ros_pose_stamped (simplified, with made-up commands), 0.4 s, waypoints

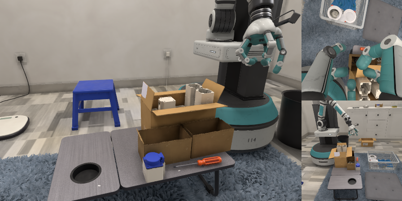R 187 485 520, 11 42 -90, 76 -62 -19, 47, tips 0 -35 153, 26 -9 108, 19 26 123, -16 22 108, -15 -5 117. Camera 651 1009 648, -19 -91 -36, -98 21 0
pose: {position: {x: 0.1870, y: 0.4853, z: 0.5203}, orientation: {x: -0.887, y: -0.403, z: -0.143, w: 0.174}}
gripper: {position: 0.0471}
thumb: {thumb_x: 0.0000, thumb_y: -0.0352, thumb_z: 0.1533}
index: {index_x: 0.0257, index_y: -0.0086, index_z: 0.1080}
middle: {middle_x: 0.0188, middle_y: 0.0265, middle_z: 0.1226}
ring: {ring_x: -0.0162, ring_y: 0.0215, ring_z: 0.1079}
little: {little_x: -0.0148, little_y: -0.0049, little_z: 0.1172}

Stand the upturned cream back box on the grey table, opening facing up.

pose: {position: {x: 0.1868, y: 0.4851, z: 0.5212}, orientation: {x: -0.887, y: -0.403, z: -0.142, w: 0.174}}
gripper: {position: 0.0579}
thumb: {thumb_x: 0.0000, thumb_y: -0.0472, thumb_z: 0.1519}
index: {index_x: 0.0258, index_y: -0.0087, index_z: 0.1080}
middle: {middle_x: 0.0221, middle_y: 0.0296, middle_z: 0.1291}
ring: {ring_x: -0.0163, ring_y: 0.0216, ring_z: 0.1079}
little: {little_x: -0.0164, little_y: -0.0050, little_z: 0.1237}
